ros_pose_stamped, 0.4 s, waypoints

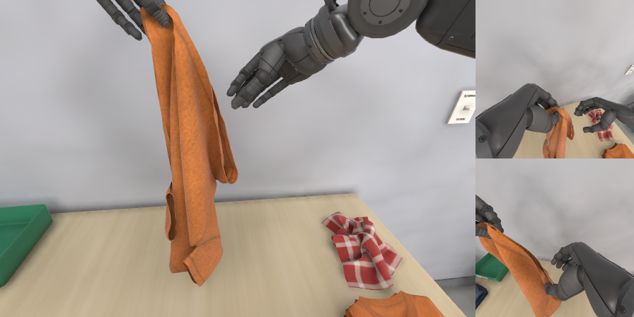R 494 -48 495, 0 71 -71, 100 -1 -1, 39, tips 15 20 125, 21 74 125, 4 74 125, -13 75 122, -28 77 110. L 491 54 602, 0 -62 -79, -100 0 0, 0, tips 15 -47 121, 20 -60 126, 4 -56 124, -12 -53 121, -28 -54 109. Base. Head -6 26. Camera 113 -10 591, 87 -9 -49, -10 -99 1
right_pose: {position: {x: 0.4941, y: -0.0478, z: 0.4948}, orientation: {x: -0.658, y: -0.649, z: -0.270, w: 0.271}}
right_gripper: {position: 0.0391}
right_thumb: {thumb_x: 0.0150, thumb_y: 0.0199, thumb_z: 0.1247}
right_index: {index_x: 0.0209, index_y: 0.0740, index_z: 0.1253}
right_middle: {middle_x: 0.0041, middle_y: 0.0739, middle_z: 0.1254}
right_ring: {ring_x: -0.0126, ring_y: 0.0750, ring_z: 0.1219}
right_little: {little_x: -0.0279, little_y: 0.0769, little_z: 0.1095}
left_pose: {position: {x: 0.4907, y: 0.0543, z: 0.6017}, orientation: {x: 0.669, y: -0.668, z: 0.231, w: 0.230}}
left_gripper: {position: 0.0000}
left_thumb: {thumb_x: 0.0155, thumb_y: -0.0467, thumb_z: 0.1209}
left_index: {index_x: 0.0202, index_y: -0.0599, index_z: 0.1256}
left_middle: {middle_x: 0.0038, middle_y: -0.0557, middle_z: 0.1242}
left_ring: {ring_x: -0.0124, ring_y: -0.0526, ring_z: 0.1213}
left_little: {little_x: -0.0280, little_y: -0.0540, little_z: 0.1093}
base: {forward: 0.0000, left: 0.0000, turn_left: 0.000}
head: {pan: -0.101, tilt: 0.451}

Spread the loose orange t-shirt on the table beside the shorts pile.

right_pose: {position: {x: 0.4935, y: -0.0578, z: 0.4999}, orientation: {x: -0.655, y: -0.646, z: -0.276, w: 0.277}}
right_gripper: {position: 0.0427}
right_thumb: {thumb_x: 0.0150, thumb_y: 0.0179, thumb_z: 0.1247}
right_index: {index_x: 0.0209, index_y: 0.0760, index_z: 0.1253}
right_middle: {middle_x: 0.0041, middle_y: 0.0759, middle_z: 0.1254}
right_ring: {ring_x: -0.0126, ring_y: 0.0756, ring_z: 0.1218}
right_little: {little_x: -0.0279, little_y: 0.0771, little_z: 0.1095}
left_pose: {position: {x: 0.4908, y: 0.0548, z: 0.6018}, orientation: {x: 0.669, y: -0.668, z: 0.231, w: 0.230}}
left_thumb: {thumb_x: 0.0186, thumb_y: -0.0666, thumb_z: 0.1107}
left_index: {index_x: 0.0195, index_y: -0.0418, index_z: 0.1184}
left_middle: {middle_x: 0.0045, middle_y: -0.0495, middle_z: 0.1212}
left_ring: {ring_x: -0.0124, ring_y: -0.0529, ring_z: 0.1213}
left_little: {little_x: -0.0279, little_y: -0.0545, little_z: 0.1093}
base: {forward: 0.0001, left: 0.0000, turn_left: 0.000}
